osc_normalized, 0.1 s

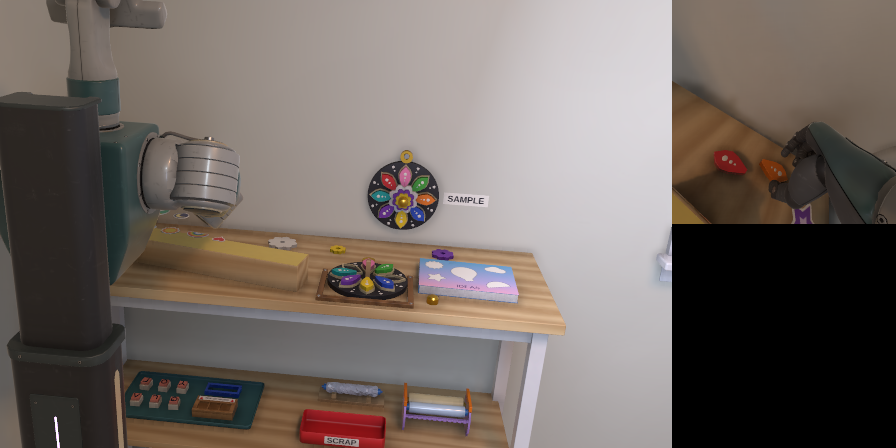R 565 231 37, -9 0 -100, 1 100 0, 23, tips 15 20 124, 15 73 125, 7 43 74, -10 40 66, -22 39 59. Base. Camera -943 -445 639, 94 7 -34, 9 -99 5

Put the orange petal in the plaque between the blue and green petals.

[0.001, -0.003, -0.003, 0.001, 0.000, 0.008, 0.52, 0.000, 0.000, 0.000, 0.000, 0.000, 0.000, 0.000, 0.000, 0.000, 0.000, 0.000, 0.000, 0.000, 0.000, 0.000, 0.000, 0.000, 0.000]
